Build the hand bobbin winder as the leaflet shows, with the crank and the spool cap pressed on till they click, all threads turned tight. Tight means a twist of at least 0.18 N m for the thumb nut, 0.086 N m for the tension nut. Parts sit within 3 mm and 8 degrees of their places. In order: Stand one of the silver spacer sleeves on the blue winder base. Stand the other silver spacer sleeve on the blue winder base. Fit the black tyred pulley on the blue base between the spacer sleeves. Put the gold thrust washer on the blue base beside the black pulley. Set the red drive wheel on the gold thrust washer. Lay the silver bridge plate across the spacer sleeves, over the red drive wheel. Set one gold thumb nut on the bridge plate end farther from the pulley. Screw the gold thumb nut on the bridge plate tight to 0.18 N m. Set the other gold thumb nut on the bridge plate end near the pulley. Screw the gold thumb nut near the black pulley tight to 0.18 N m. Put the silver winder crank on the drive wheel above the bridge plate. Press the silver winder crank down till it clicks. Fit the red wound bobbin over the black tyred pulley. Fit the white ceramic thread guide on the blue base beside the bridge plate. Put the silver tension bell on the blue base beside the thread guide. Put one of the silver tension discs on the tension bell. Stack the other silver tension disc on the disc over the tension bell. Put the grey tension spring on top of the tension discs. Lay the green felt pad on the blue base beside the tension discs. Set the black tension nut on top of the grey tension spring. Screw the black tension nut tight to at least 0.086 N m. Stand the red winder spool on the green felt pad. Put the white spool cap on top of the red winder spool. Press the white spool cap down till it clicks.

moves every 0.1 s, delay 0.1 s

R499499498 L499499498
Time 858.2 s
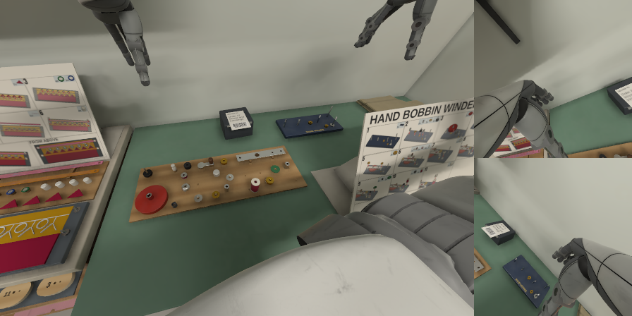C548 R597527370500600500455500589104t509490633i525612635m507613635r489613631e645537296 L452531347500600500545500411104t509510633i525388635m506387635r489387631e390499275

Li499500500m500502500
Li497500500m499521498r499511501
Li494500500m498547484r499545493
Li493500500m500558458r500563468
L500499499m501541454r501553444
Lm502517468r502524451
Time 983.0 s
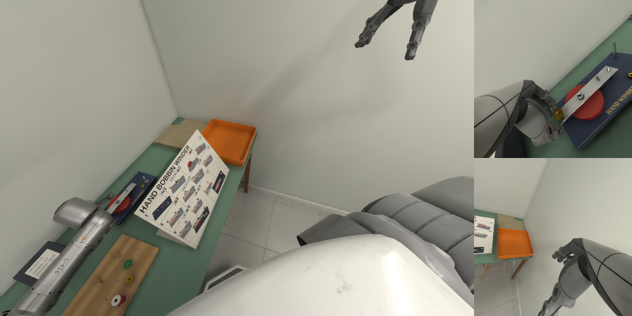C548 R598527371500600500455500589104t509490633i525612635m507613635r489613631e645537297 L363665314500600500589500454031t515470634i526420636m507426635r489457571e382618212

L506500511i500509499e502500513
L503500512i500508499
L495500511m500506499
L488499509i500499500
L486499502
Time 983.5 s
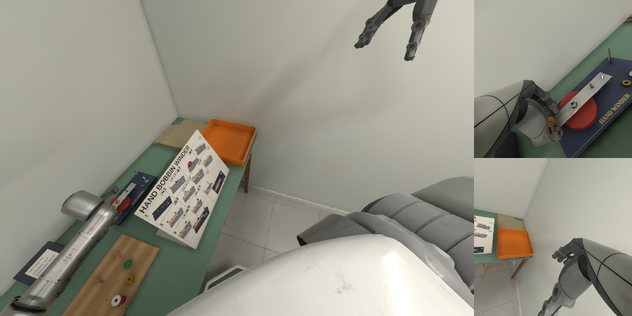C548 R598527371500600500455500589104t509490633i525612635m507613635r489613631e645537296 L362665319500600500589500453028t515472635i526430635m507427635r489457571e383618217

L487499495m500499500
L489499489t500498499i500499500
L490500486t501494499
L494500485t502491498
L500500487t502489498
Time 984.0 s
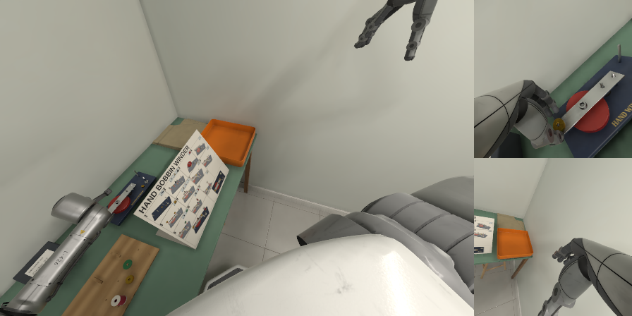C548 R597527371500600500455500589104t509490633i525612635m507613635r489613631e645537296 L357665315500600500589500454033t514476635i526427635m507427635r489457571e381616214

L508499489t502491498
L514499492t501497500
L514499498t500502501
L511500504t499504501
L510500509e501501511
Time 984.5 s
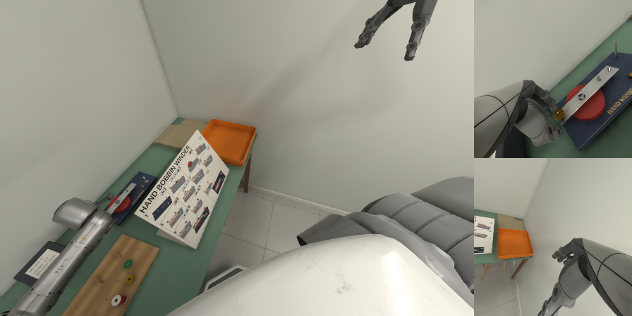C548 R598527371500600500455500589104t509490633i525612635m507613635r489613631e645537296 L362665313500600500589500454030t515470634i526421636m507427635r489457571e382618211

L509500511i499508499
L503500512i499508499
L497500512i499506499m501506498
L490499509i500501500m501506498
L485499504i500498500
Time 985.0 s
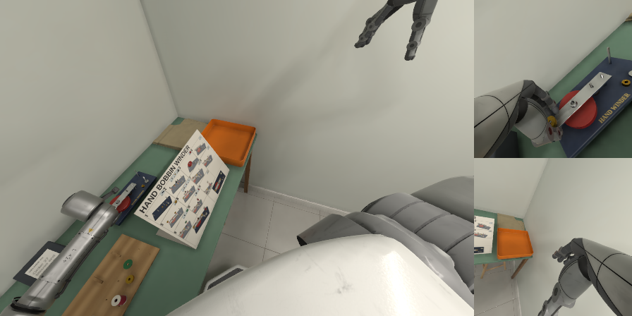C548 R598527371500600500455500589104t509490633i525612635m507613635r489613631e645537296 L362665319500600500588500453028t515472634i525429635m507427635r489457571e383618217

L486500498m500500501
L489500492
L490500487t501495499
L491500485t502491499
L497500485t502489499
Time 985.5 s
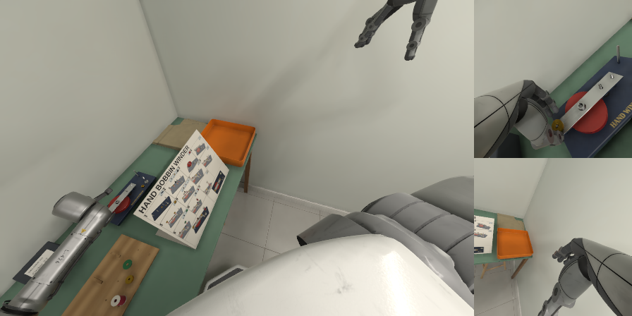C548 R597527371500600500455500589104t509490633i525612635m507613635r489613631e645537296 L357665317500600500589500454036t514479635i525427635m507427636r489457571e381616216

L505500487t502489499
L506499492t501493499
L503499497t500501500
Lt499503500
Lt499504501
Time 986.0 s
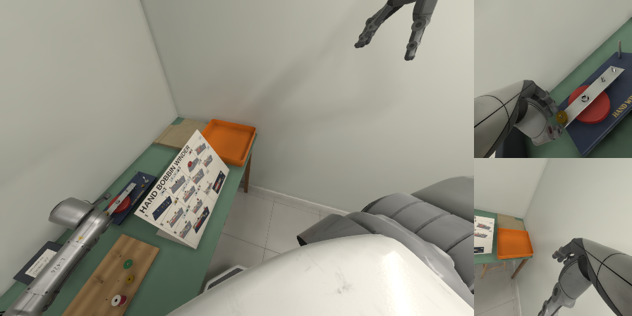C548 R598527371500600500455500589104t509490633i525612635m507613635r489613631e645537296 L359665313500600500589500453026t515470634i525427635m507427636r489457571e381617211

L500499498
L506499497t500501500
L513500497e502502500
L513500502
L510500508
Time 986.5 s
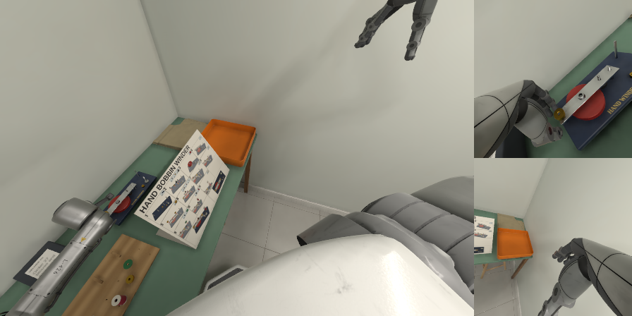C548 R598527371500600500455500589104t509490633i525612635m507613635r489613631e645537296 L362665312500600500589500454031t515472634i525421636m507427636r489457571e382617211

L508500511i500508499
L507500512i500510499
L501500512i500509499m500504498
L493500511i500503500m500506498
L487499507i500498500m500506498
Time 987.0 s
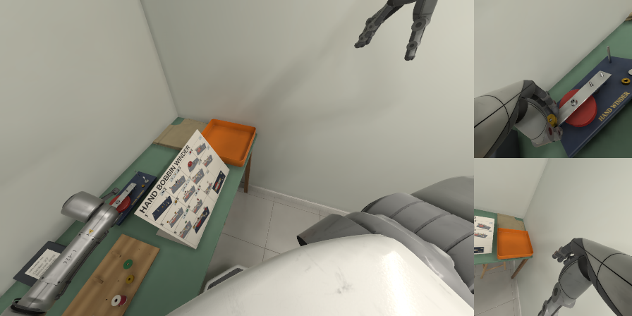C548 R598527371500600500455500589104t509490633i525612635m507613635r489613631e645537296 L363665318500600500589500454028t515472634i526430635m507425636r489457571e383618216

L485500500m500501499
L487499494m500499500
L490499488i500499500
L492500485t501493499m500499501
L494500485t502490499
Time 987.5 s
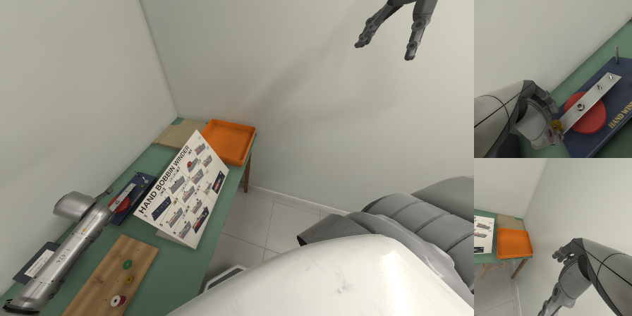C548 R597527371500600500455500589104t509490633i525612635m507613635r489613631e645537296 L357665317500600500589500454035t514479635i526427635m507427635r489457571e381617216

L502500487t502490499e498498489
L511500489t501492499
L514499494t500498500
L513498500t500502500
L511499506t499504501
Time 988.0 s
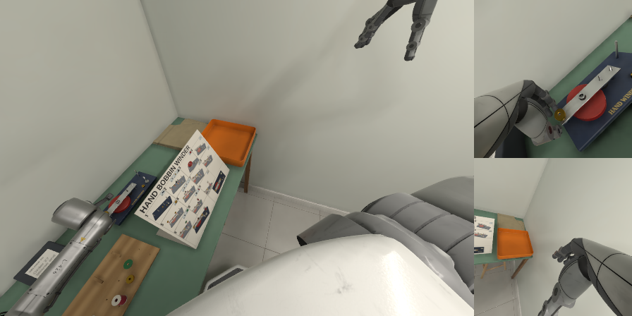C548 R598527371500600500455500589104t509490633i525612635m507613635r489613631e645537296 L361665312500600500589500454028t515468634i526423636m507427635r489457571e382617211

L510500510i500507499
L506500512i499509499
L503500513i499509499
L496500512i499506499m501505499
L489499508i500499500
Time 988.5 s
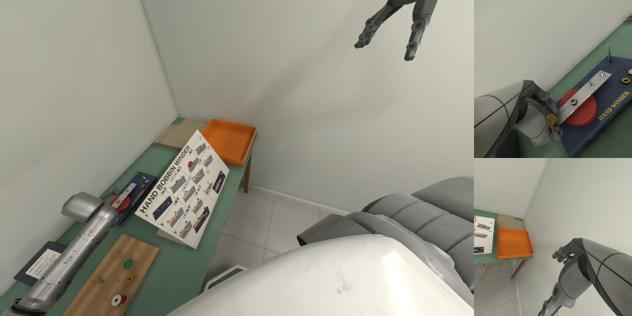C548 R598527371500600500455500589104t509490633i525612635m507613635r489613631e645537296 L363666318500600500589500454029t515472635i525429635m506424636r489457571e383618216

L486499501
L487499495
L489499490i500498500m500499500
L490500486t501495499
L493500484t501492498e495496487
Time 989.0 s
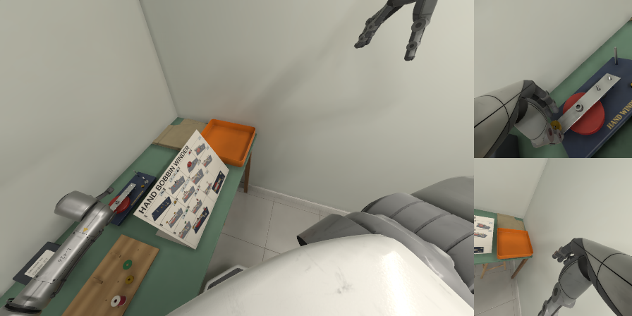C548 R597528371500600500455500589104t509490633i525612635m507613635r489613631e645537296 L358665317500600500589500454036t514479635i525427635m507427635r489457571e381617216

L499499486t502490498e496497488
L508500489t502492498
L514500492t500497500
L514499498t500502501
L511499504
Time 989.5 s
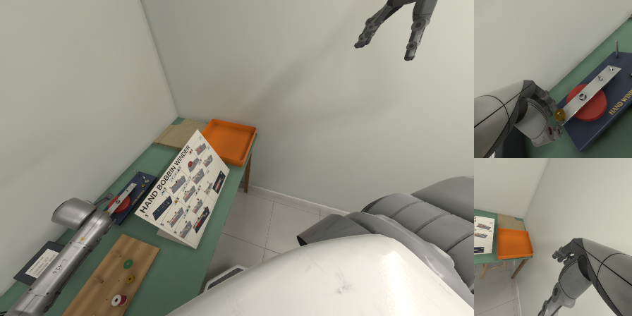C548 R598527371500600500455500589104t509490633i525612635m507613635r489613631e645537296 L361666312500600500589500454028t515469633i525423636m507427635r489457571e382617211

L510499509i500506500
L508500511t500501500i500509499
L504500513i500510499
L499499514i500509498m501503499
L491499510i500502500m501505499
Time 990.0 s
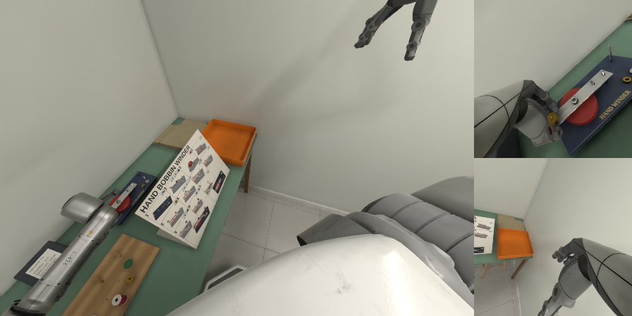C548 R598527371500600500455500589104t509490633i525612635m507613635r489613631e646537297 L363666318500600500589500454029t515472634i526429635m507423636r489457571e384618216

L485499505i500498500
L486500497i500497500
L489499491m500499500
L490499487
L491499485t501492499e494496488
